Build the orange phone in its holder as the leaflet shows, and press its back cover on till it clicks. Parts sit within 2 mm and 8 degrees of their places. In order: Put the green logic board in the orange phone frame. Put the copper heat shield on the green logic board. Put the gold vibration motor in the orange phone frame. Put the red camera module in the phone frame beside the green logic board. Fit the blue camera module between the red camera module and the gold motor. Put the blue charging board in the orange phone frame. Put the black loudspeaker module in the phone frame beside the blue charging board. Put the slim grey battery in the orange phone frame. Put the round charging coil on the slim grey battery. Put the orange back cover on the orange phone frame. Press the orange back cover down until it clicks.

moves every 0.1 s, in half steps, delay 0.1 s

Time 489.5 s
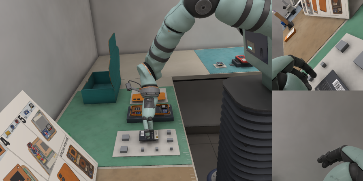C525 R519507472457552426410483540080t513490603i518589604m503590605e574501566 L500611405500600500505500600040t513497597i513425598m505463562e541510401

L505512496500498500500
L503516497
L502518499e496514508
L502514499
L503508500
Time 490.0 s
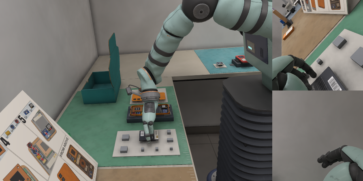C525 R519507472457552426410483540080t513490603i518589604m503590605e574501566 L500616404500600500504500600040t513497597i513425598m505463562e540513402

hold
L503500497
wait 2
Lt500497497i500502497
Lt500495494i500505494
Lt500495494i500504494
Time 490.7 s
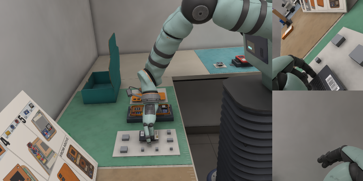C525 R519507472457552426410483540080t513490603i518589604m503590605e574501566 L501617404500600500504500600039t513496597i513426598m505463562e540514403

Lt500496496i500504496
Lt500495498i500501499
Lt500497500i500502501
Lt500496500i501505500m500500497
Li501507499
